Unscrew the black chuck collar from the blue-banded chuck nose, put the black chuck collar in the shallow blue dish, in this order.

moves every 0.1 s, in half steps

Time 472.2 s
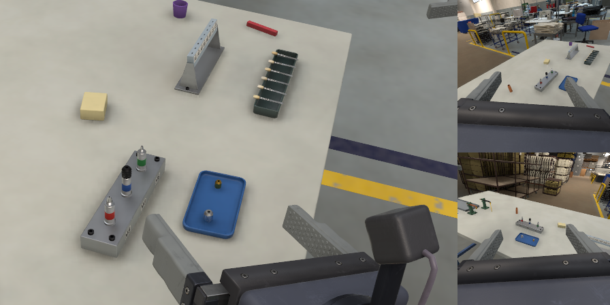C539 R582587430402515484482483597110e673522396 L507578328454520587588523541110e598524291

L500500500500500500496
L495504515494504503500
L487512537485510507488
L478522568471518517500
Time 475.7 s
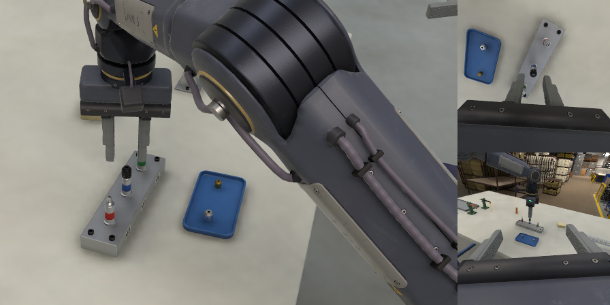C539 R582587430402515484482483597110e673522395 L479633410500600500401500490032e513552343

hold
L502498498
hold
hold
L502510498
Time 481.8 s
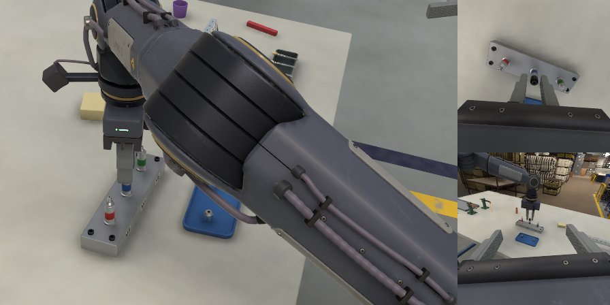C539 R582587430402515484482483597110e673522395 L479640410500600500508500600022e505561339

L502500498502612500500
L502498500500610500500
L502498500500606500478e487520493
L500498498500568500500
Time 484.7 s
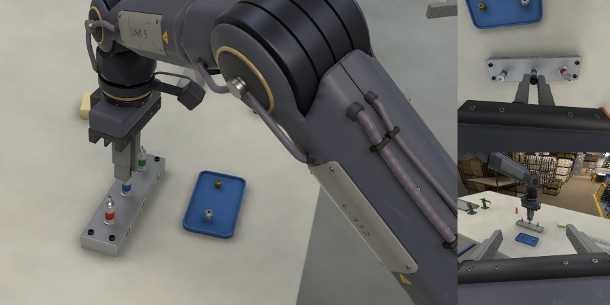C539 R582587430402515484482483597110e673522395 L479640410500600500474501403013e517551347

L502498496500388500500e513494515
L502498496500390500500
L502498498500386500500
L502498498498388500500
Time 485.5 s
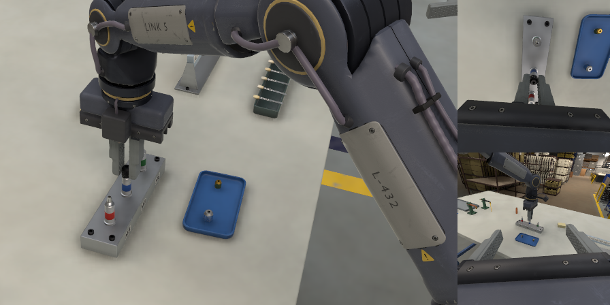C539 R582587430402515484482483597110e673522395 L479640410500600500599500485013e525548355

L502498498500398500510e514500517
L502498498500434500509
L502498498500474500500
hold
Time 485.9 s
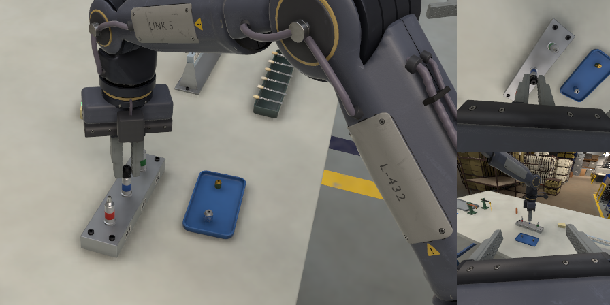C539 R582587430402515484482483597110e673522395 L479640410500600500597500525020e527548357

L500500498500506500500
L500500498500546500500
L500500498500588500500
L502498498500608500500
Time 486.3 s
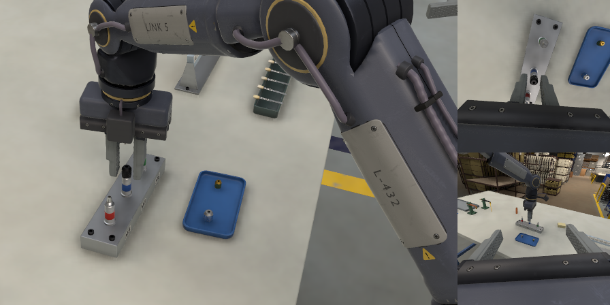C539 R582587430402515484482483597110e673522395 L479640410500600500598500481022e526548356

L502498498500610500500
L502498498500612500500
L500498498500612500500
L500498500500612500500
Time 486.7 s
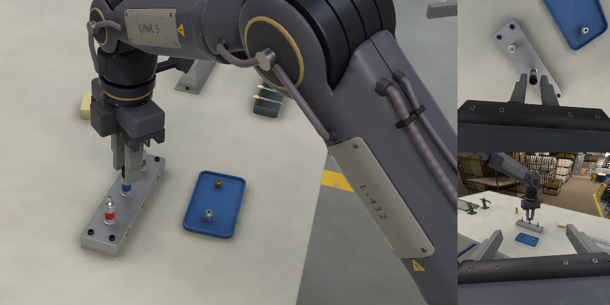C539 R582587430402515484482483597110e673522395 L479640409500600500552500414022e522549352

L500500500500610500500
L502500498500610500500e476512480
L502498498500610500500
L502498498500610500500
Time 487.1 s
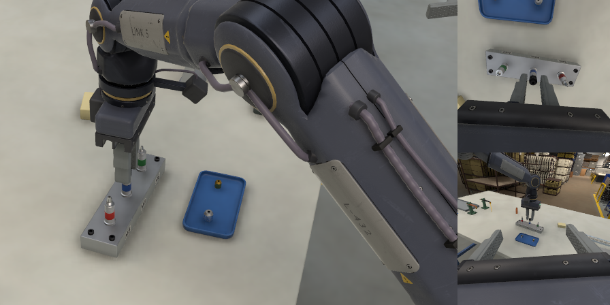C539 R582587430402515484482483597110e673522395 L479640410500600500471500404022e517551348

L502498500500612500500
L502500498500610500500
L500500498500612500500
L500500498500612500500
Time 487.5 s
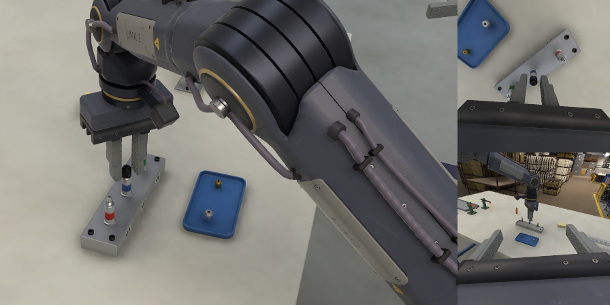C539 R582587430402515484482483597110e673522395 L479640410500600500410500456022e514553345

L502498498500612500500
L502498500500612500500
L502498498500612500500e479518486
L500498498500610500500
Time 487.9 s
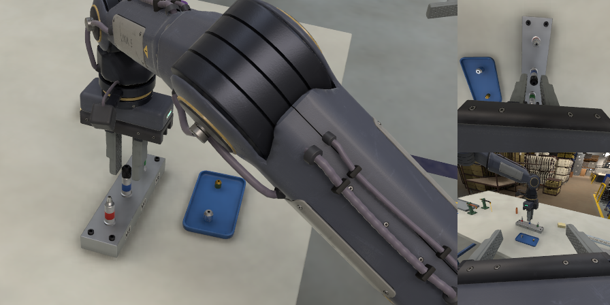C539 R582587430402515484482483597110e673522395 L479640410500600500407500538022e510556342

L500498498500612500500
L502500500500612500500
L502500500500610500500
L502498498500612500500
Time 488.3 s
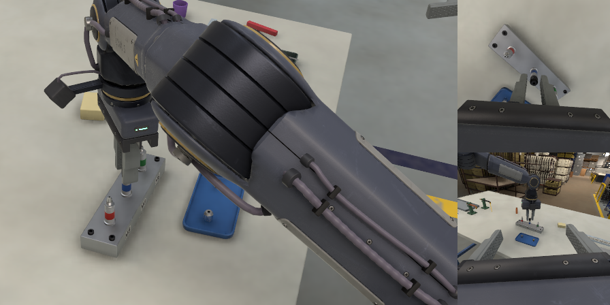C539 R582587430402515484482483597110e673522395 L479640410500600500467500594022e507560340

L502498498502610500500
L502498498502610500500
L502498500500610500500e485522491
L502498500500612500500
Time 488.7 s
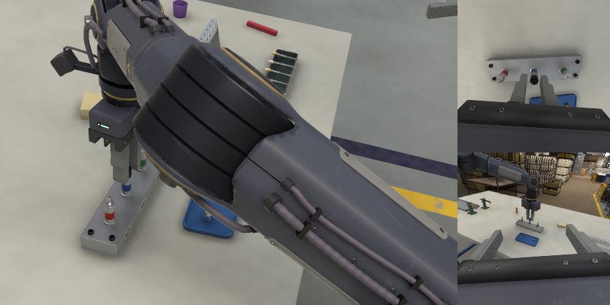C539 R582587430402515484482483597110e673522395 L479640410500600500547500588022e504563337

L500500498500602500478
L500500498500568500500
L502498500500528500500
L502498500
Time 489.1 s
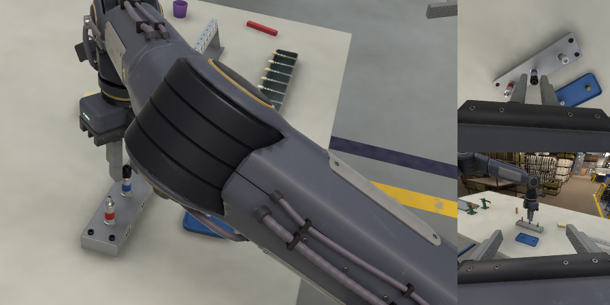C539 R582587430402515484482483597110e673522395 L479640410500600500579500561015e502565337

hold
hold
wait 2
L500498498500454502500
L500498498500406502500
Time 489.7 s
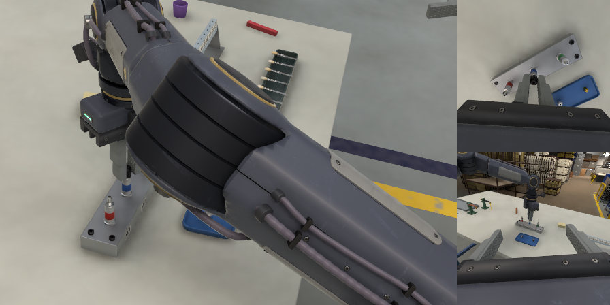C539 R582587430402515484482483597110e673522395 L479640410500600500569500572013e503564337

L500498498500392500500
L500498498500390500500e509490505
L500498498500390502500
L500498498500390502500
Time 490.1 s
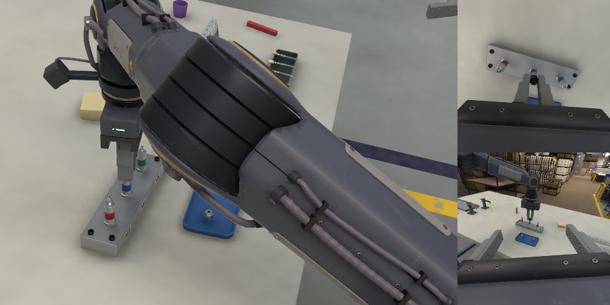C539 R582587430402515484482483597110e673522395 L479640410500600500495500600013e505561338

L500498496500388500500
L500498496500388500500
L500498496498388500500
L500498496498388500500
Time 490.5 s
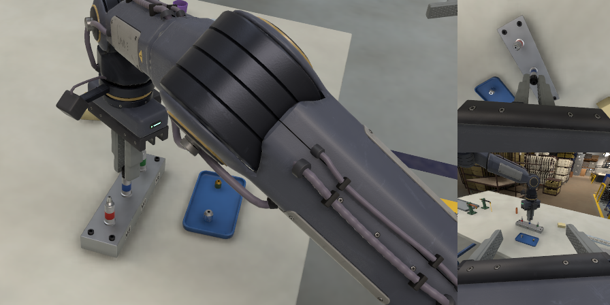C539 R582587430402515484482483597110e673522395 L479640410500600500422500563013e509558341

L500498496500388500500e511490511
L502498496500388500500
L502498496498390500500
L502498496498390500500
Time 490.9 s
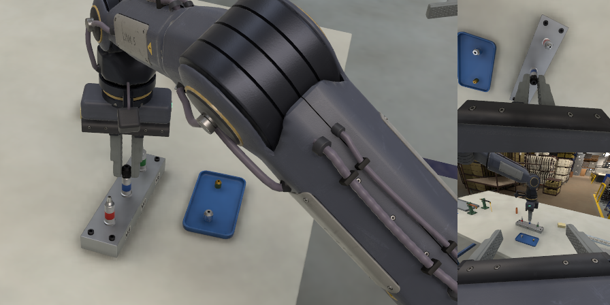C539 R582587430402515484482483597110e673522395 L479640410500600500401500485013e512555343

L502498496500388500500
L502498496500390500500
L502498496500390498500
L502498496500390498500e511494513
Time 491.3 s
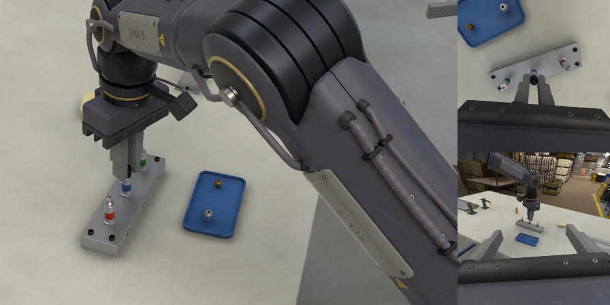C539 R582587430402515484482483597110e673522395 L479640410500600501446500416013e516552346

L502498496498388500500
L502498496498390500500
L502498496500390500500
L502498498500390500500
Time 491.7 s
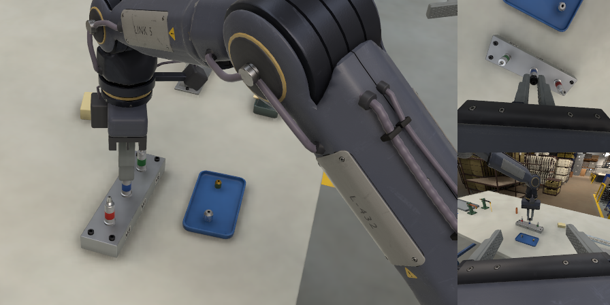C539 R582587430402515484482483597110e673522395 L479640410500600500525500403013e519550350

L502498498500386500500
L502498498500388500500
L502498498500388500500
L502498498500390500500e516498517
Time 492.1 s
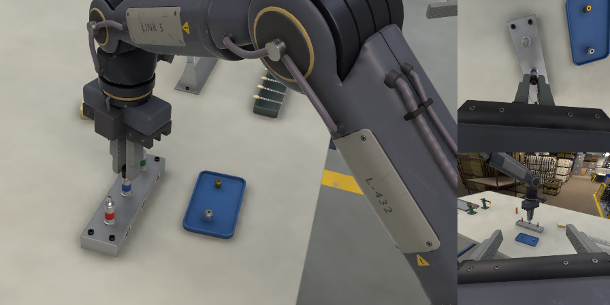C539 R582587430402515484482483597110e673522395 L479640410500600500589500454013e524548354

L502498498500388500500
L502498498500398500510
L502498498500432500509
L502498498500474500500
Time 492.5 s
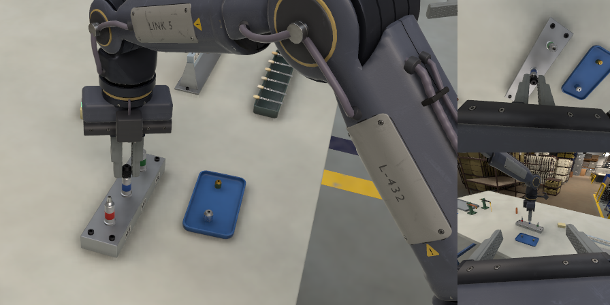C539 R582587430402515484482483597110e673522395 L479640410500600500597500522013e527548357

L500498498500494500500
L500498498500508500500
L502500498500546500500
L502498498500588500500
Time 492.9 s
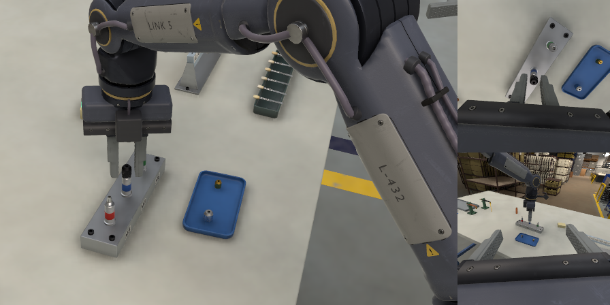C539 R582587430402515484482483597110e673522395 L479640410500600500599500511022e527548357

L500498498500608500500
L500498498500612500500
L500498498500612500500
L502498498500610500500e476508478
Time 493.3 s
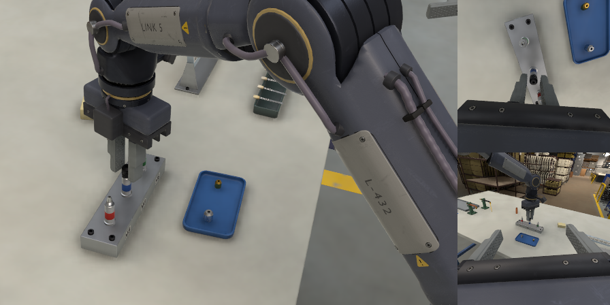C539 R582587430402515484482483597110e673522395 L479640409500600500576500435022e523549353

L502500500500610500500
L502500498500612500500
L502498498500610500500
L500498498500612500500
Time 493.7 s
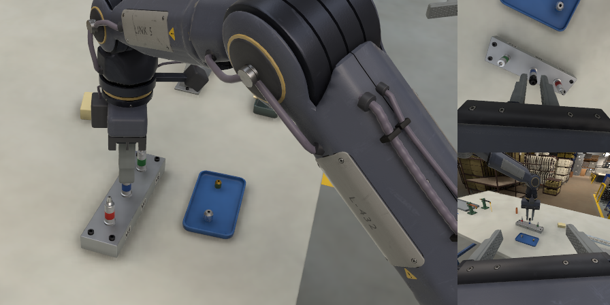C539 R582587430402515484482483597110e673522395 L479640409500600500502500400022e518550348

L500498500500610500500
L502500500500614500500
L502500498500614500500
L502498498500610500500
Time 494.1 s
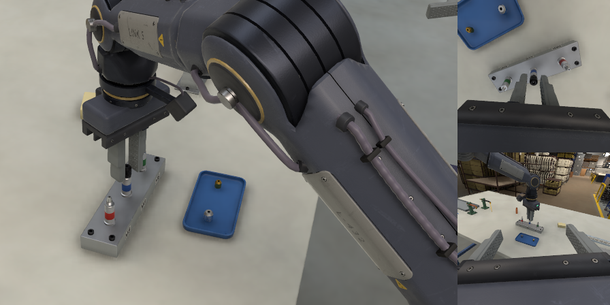C539 R582587430402515484482483597110e673522395 L479640410500600500427500431022e514553345

L502498498500610500500e478518484
L502500498500612500500
L500500498500612500500
L500498500500610500500
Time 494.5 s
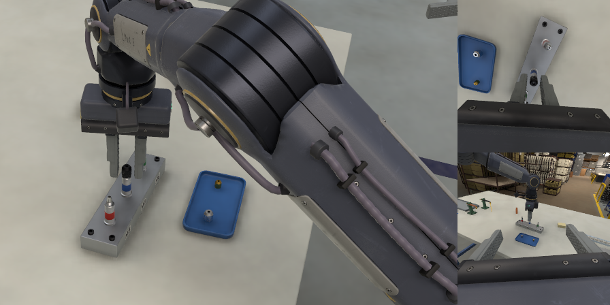C539 R582587430402515484482483597110e673522395 L479640409500600500400500497022e510556342

L500498500500612500500
L502498498500612500500
L502498498500612500500
L502498500500612500500
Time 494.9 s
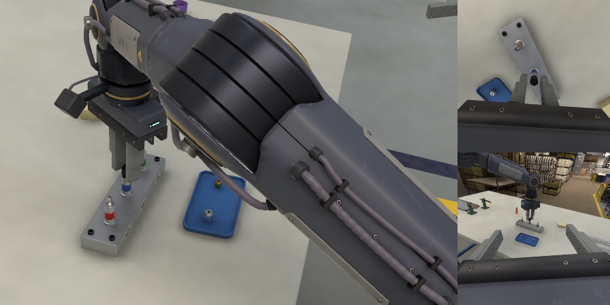C539 R582587430402515484482483597110e673522395 L479640409500600500439500579022e508559340

L502498500500612500500
L502498498502610500500e483518488
L500500498502612500500
L500500498500612500500
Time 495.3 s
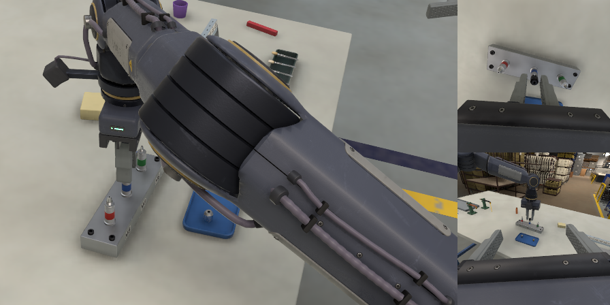C539 R582587430402515484482483597110e673522395 L479640409500600500517500599022e504562338

L502498500500612502500
L502498498500606500478
L502500498500568500500
L502498500500528500500
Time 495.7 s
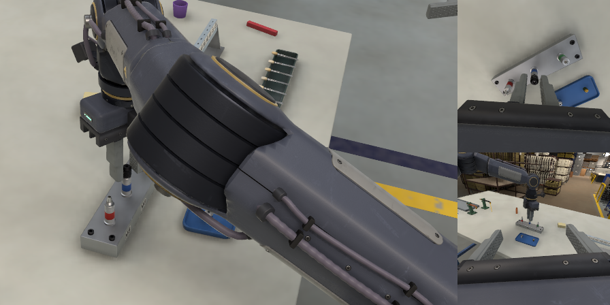C539 R582587430402515484482483597110e673522395 L479640409500600500577500564022e503565337

hold
hold
hold
hold
hold
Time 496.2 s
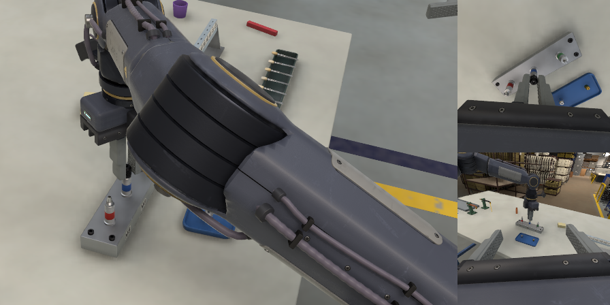C539 R582587430402515484482483597110e673522395 L479640410500600500579500562013e503565337

L500498498500454500500e500500500
L500498498500408500500
L500498498500390500500
L500498498500386502500
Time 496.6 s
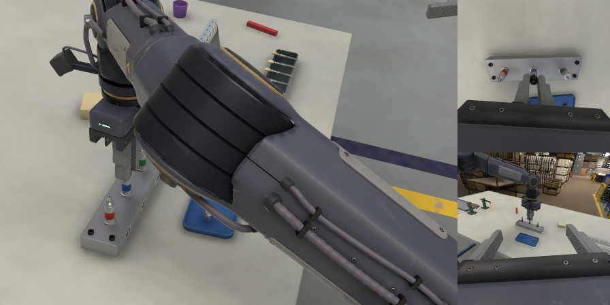C539 R582587430402515484482483597110e673522395 L479640410500600500526500597013e504563338

L500498498500386502500
L500498498500388500500
L500498496500388500500e511490509
L500498496500390500500
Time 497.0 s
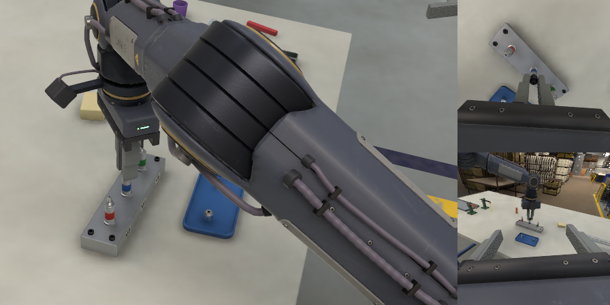C539 R582587430402515484482483597110e673522395 L479640410500600500455500589013e507559339

L500498496500388500500
L500498496498388500500
L500498496498386500500
L500498496498388500500
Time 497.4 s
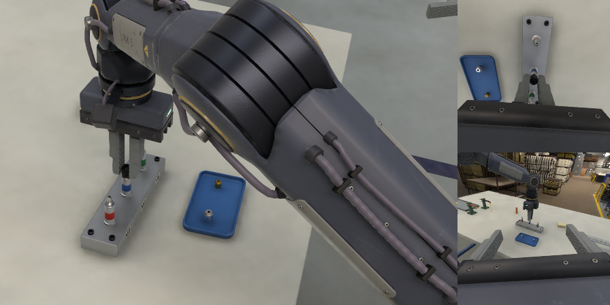C539 R582587430402515484482483597110e673522395 L479640410500600500401500516013e510556342

L502498496498386500500
L502498496500388500500e511490511
L502498496500388500500
L502498496498390500500
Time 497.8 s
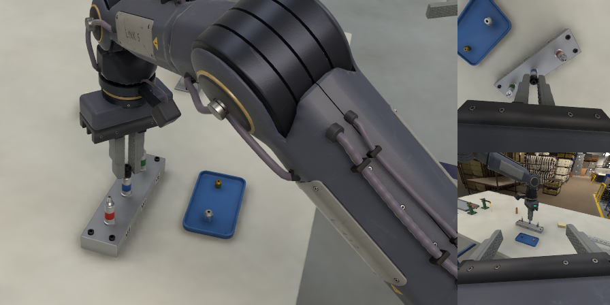C539 R582587430402515484482483597110e673522395 L479640410500600501422500437013e513553344

L502498496498390500500
L502498496500388500500
L502498496500388500500
L502498496500388500500
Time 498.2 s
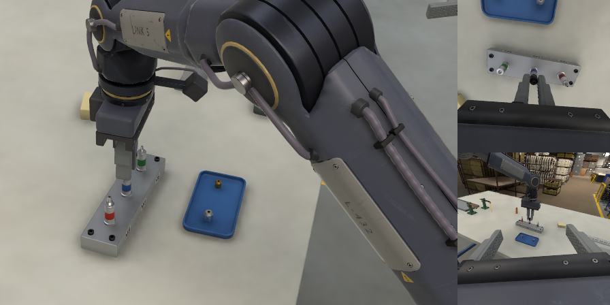C539 R582587430402515484482483597110e673522395 L479640410500600500495500400013e517551348

L502498496500388500500
L502498498500390500500e513496515
L502498498500390500500
L502498498500388500500
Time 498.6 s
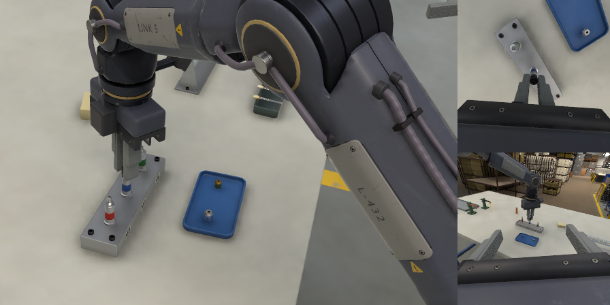C539 R582587430402515484482483597110e673522395 L479640410500600500570500429013e521549351

L502498498500388500500
L502498498500388500500
L502498498500390500500
L502498498500396500510
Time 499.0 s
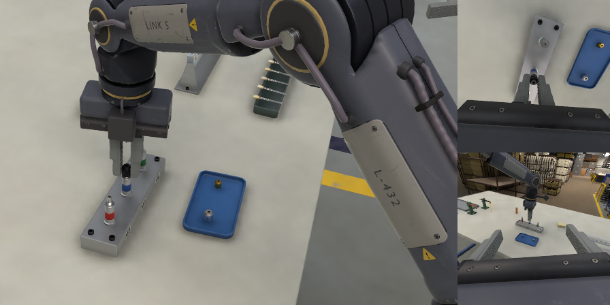C539 R582587430402515484482483597110e673522395 L479640410500600500600500504013e526548356

L502498498500434500509
L500498498500472500500
hold
L502500498500506500500
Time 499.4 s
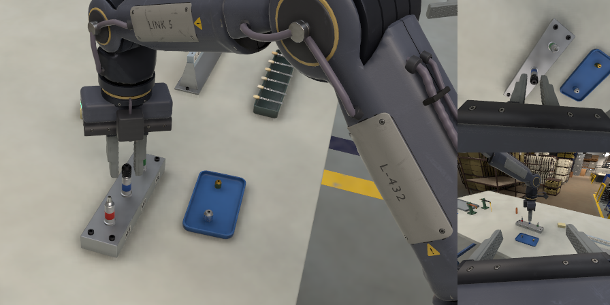C539 R582587430402515484482483597110e673522395 L479640410500600500597500525022e527548357

L502500498500546500500
L502498498500588500500
L500498498500608500500
L500498500500610500500e474506478
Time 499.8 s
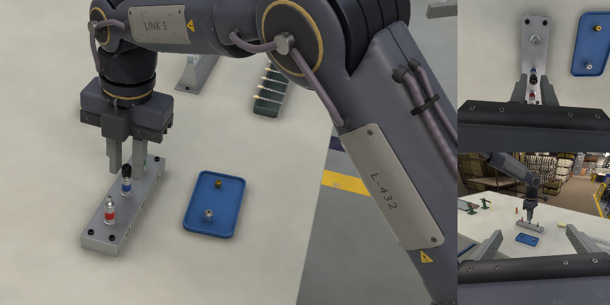C539 R582587430402515484482483597110e673522395 L479640409500600500592500461022e525548355

L500498500500612500500
L500498498502612500500
L502500498500612500500
L502498498500610500500
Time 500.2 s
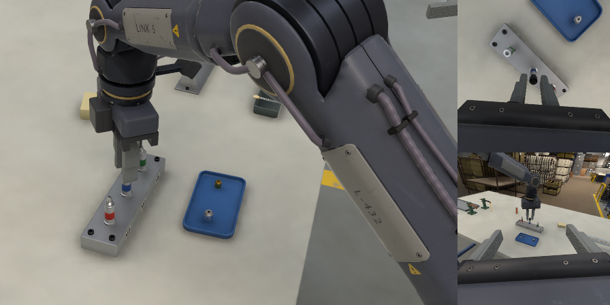C539 R582587430402515484482483597110e673522396 L479640410500600500533500405022e520549350

L502498500500612500500
L500500498500610500500
L502500498500610500500
L502498498500610500500
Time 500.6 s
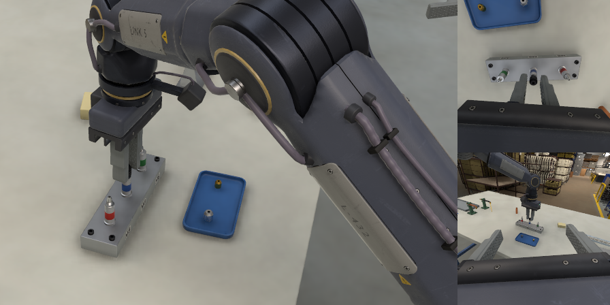C539 R582587430402515484482483597110e673522396 L479640410500600500453500412022e516551347

L502498498500612500500e478516484
L502500498500614500500
L500500498500610500500
L502498500500610500500
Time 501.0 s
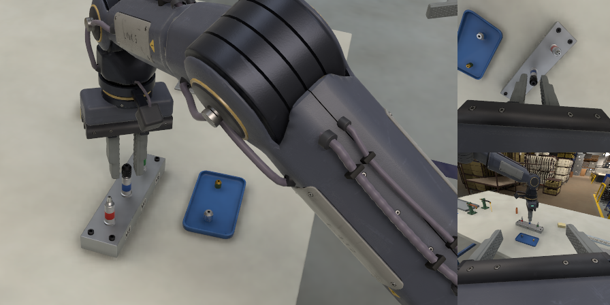C539 R582587430402515484482483597110e673522395 L479640410500600500403500476022e512554343

L502498498500610500500
L502498498500612500500
L500498498500612500500
L500498500500612500500e483520488
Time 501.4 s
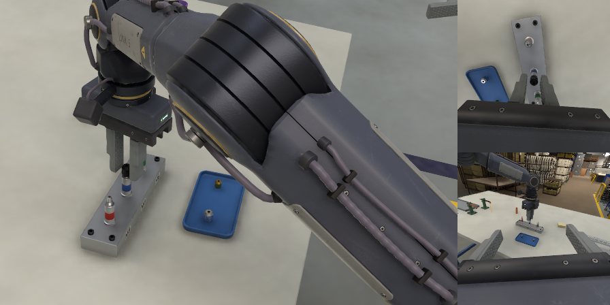C539 R582587430402515484482483597110e673522395 L479640409500600500417500556022e509557341

L502500500500612500500
L502500498500612500500
L502498498502610500500
L500498498502610500500
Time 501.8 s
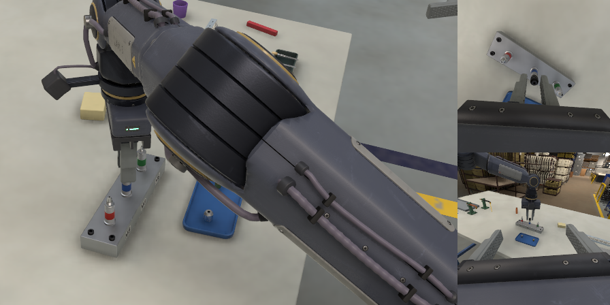C539 R582587430402515484482483597110e673522395 L479640409500600500487500599022e506560339

L500498500500612502500
L502500500500610502500
L502500498500612500500e485522491
L502498498500604500478
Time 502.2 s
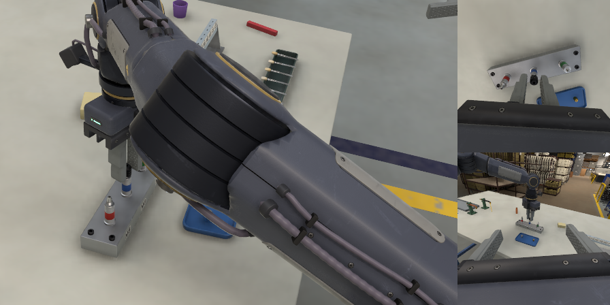C539 R582587430402515484482483597110e673522395 L479640409500600500564500577022e503564337

L502498498500566500500
L502498500500528500500
hold
hold
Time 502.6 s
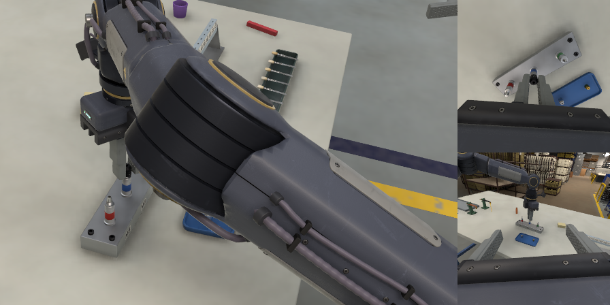C539 R582587430402515484482483597110e673522395 L479640410500600500579500561013e502565336

hold
hold
L500498498500454500500
L500498498500406500500
L500498498500390500500
